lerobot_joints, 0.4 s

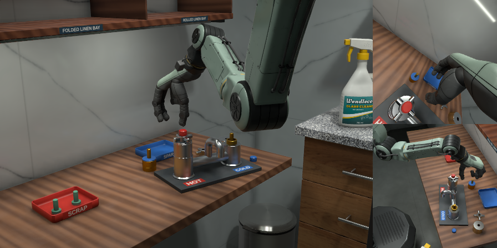R joints 45 16 97 18 -81 -29, 539 -352 159, -1 0 -100, 97 -25 -1, 58, tips 19 18 149, 31 96 150, 8 94 150, -13 48 79. Torso joints 758. Camera -122 720 517, 48 -83 -29, -87 -49 -1
{"j1.pos": 45.3, "j2.pos": 16.2, "j3.pos": 96.7, "j4.pos": 18.0, "j5.pos": -81.0, "j6.pos": -28.8, "grip.pos": 50, "thumb_x.pos": 19.4, "thumb_y.pos": 17.8, "thumb_z.pos": 148.9, "index_x.pos": 30.8, "index_y.pos": 95.5, "index_z.pos": 150.5, "middle_x.pos": 8.3, "middle_y.pos": 93.9, "middle_z.pos": 150.0, "ring_x.pos": -13.3, "ring_y.pos": 48.2, "ring_z.pos": 79.3, "t1.pos": 757.6}

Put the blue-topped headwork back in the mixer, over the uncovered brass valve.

{"j1.pos": 39.3, "j2.pos": 17.3, "j3.pos": 86.8, "j4.pos": 17.9, "j5.pos": -71.4, "j6.pos": -29.4, "grip.pos": 47, "thumb_x.pos": 19.4, "thumb_y.pos": 18.6, "thumb_z.pos": 147.9, "index_x.pos": 30.8, "index_y.pos": 94.1, "index_z.pos": 149.7, "middle_x.pos": 8.3, "middle_y.pos": 91.6, "middle_z.pos": 150.0, "ring_x.pos": -13.3, "ring_y.pos": 48.2, "ring_z.pos": 80.3, "t1.pos": 757.7}
